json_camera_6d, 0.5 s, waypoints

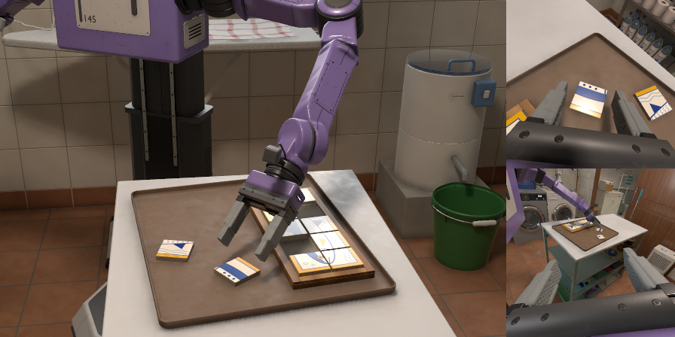R -588 -320 1479, 79 45 -41, -47 3 -88, 94. L -15 124 1128, -49 81 -32, -80 -26 55, 67. Camera 643, 1 -91 -42
{"right": {"position": [-0.588, -0.320, 1.479], "rotation": [0.382, -0.894, -0.234, -0.472, 0.029, -0.881], "gripper": 0.094}, "left": {"position": [-0.015, 0.124, 1.128], "rotation": [-0.361, -0.517, -0.776, -0.796, -0.262, 0.546], "gripper": 0.067}}

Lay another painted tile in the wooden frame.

{"right": {"position": [-0.588, -0.320, 1.479], "rotation": [0.382, -0.894, -0.234, -0.473, 0.029, -0.881], "gripper": 0.094}, "left": {"position": [-0.015, 0.126, 1.130], "rotation": [-0.439, -0.555, -0.707, -0.677, -0.314, 0.666], "gripper": 0.067}}
